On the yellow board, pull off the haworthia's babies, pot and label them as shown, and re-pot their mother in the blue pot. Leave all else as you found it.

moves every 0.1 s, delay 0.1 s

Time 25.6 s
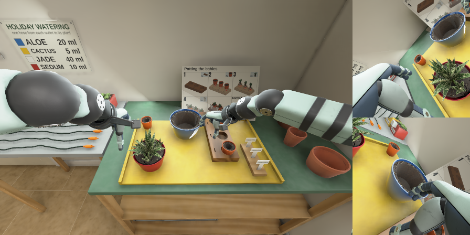C540 R528605359483599498451494587065t512501605i519578605m505578605r492533555e595547285 L458579326500600500504500400081t513511603i520411604m505411605r492466555e408520261

R444494527497516514500
R445498527497516514500
R445502527498516514500
R445506527498516513500
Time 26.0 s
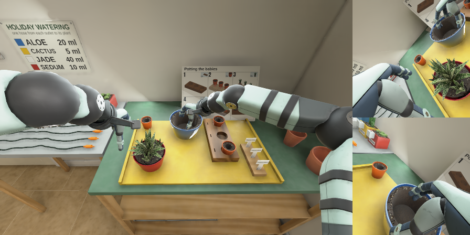C540 R503603371463593499474491596065t512501605i519578605m505578605r492533555e579548297 L458579326500600500504500400081t513511603i520411604m505411605r492466555e407520261

R445511526498514512500
R446514526498513511500e446526519
R449516525498511510500e445529514
R452516523499510508500e443529508
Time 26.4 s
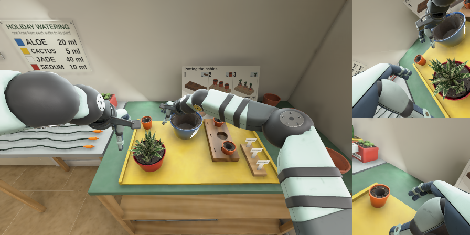C540 R480608383448585504495493600065t512501605i519578605m505578605r492533555e558555306 L458579326500600500504500400081t513511603i520411604m505411605r492466555e408520261

R463513517500508506500
R475509512500506504500
R489504506500503502500
hold
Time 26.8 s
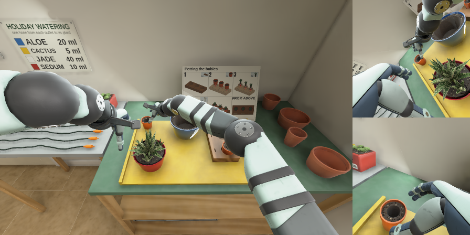C540 R465613390442581508506495600065t512501605i519578605m505578605r492533555e538565308 L458579326500600500504500400081t513511603i520411604m505411605r492466555e408520261

hold
hold
hold
hold
R502499498
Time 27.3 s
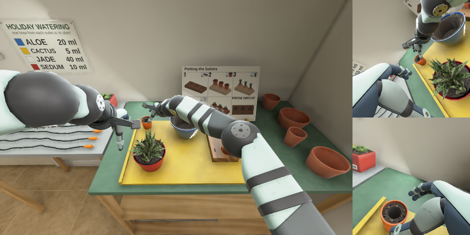C540 R465613390442581508506495600065t512501605i519578605m505578605r492533555e536566308 L458579326500600500504500400081t513511603i520411604m505411605r492466555e408520261

R503499498
hold
hold
hold
R496506499500500501500
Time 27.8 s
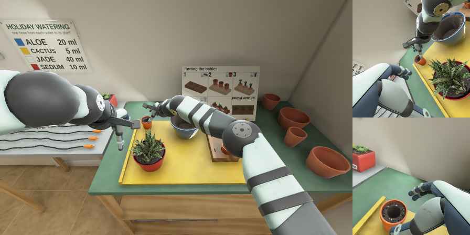C540 R465613390442581508506495600065t512501605i519578605m505578605r492533555e537566308 L458579326500600500504500400081t513511603i520411604m505411605r492466555e408520261

R492514500
R489518500
R490515501
R491512500
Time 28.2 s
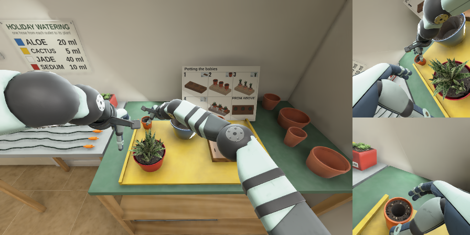C540 R462618391441581508506495600065t512501605i519578605m505578605r492533555e533569308 L458579326500600500504500400081t513511603i520411604m505411605r492466555e408520261

R493510499
R497505498
hold
hold
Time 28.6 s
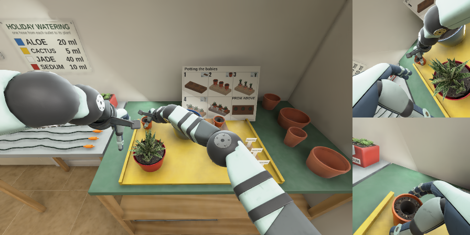C540 R459622391441581508506495600065t512501605i519578605m505578605r492533555e528573307 L458579326500600500504500400081t513511603i520411604m505411605r492466555e408520261

Ri500498500m500498500
Rt500504500i500495500m500495500
Rt500508500i500492500m500492500
Rt500510500i500490500m500490500
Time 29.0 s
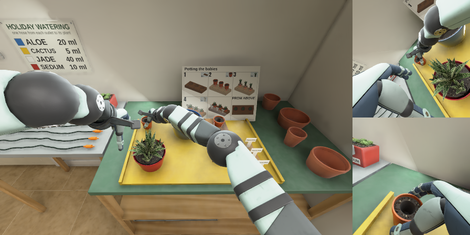C540 R459622391441581508506495600062t512502605i519576605m505576605r492533555e528573307 L458579326500600500504500400081t513511603i520411604m505411605r492466555e408520261

Rt500510500i500495500m500495500
Rt500499500i500499500m500495500
Rt501508500i500496500m500496499
Rt501520497i500490499m500490497r500500498
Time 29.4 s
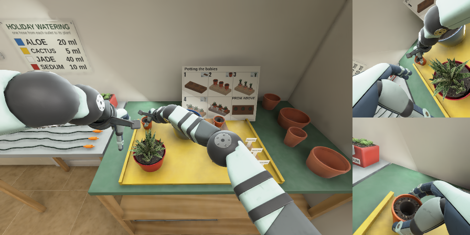C540 R459622391441581508506495600050t512507605i520570605m505569606r492533555e528573307 L458579326500600500504500400081t513511603i520411604m505411605r492466555e408520261

Rt502530494i499486498m500487496
Rr500500497
Rt502530493i499485498m500485497
Rr500500498
